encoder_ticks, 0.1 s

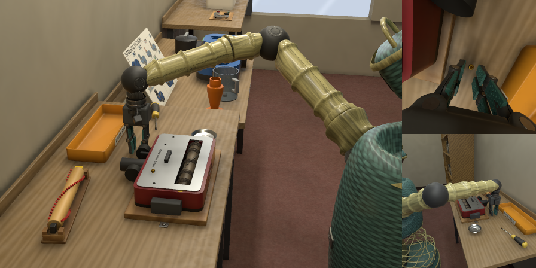R joints 130 48 47 93 116 79 -56, 783 -363 -20, -1 1 -100, 100 -2 -1, 26. Torso joints 402. Camera 432 1051 744, 9 -89 -44, -99 -11 2
3533,2596,2586,3104,3371,2953,1406,26,402

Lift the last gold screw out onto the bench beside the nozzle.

3538,2595,2589,3101,3375,2961,1405,26,402
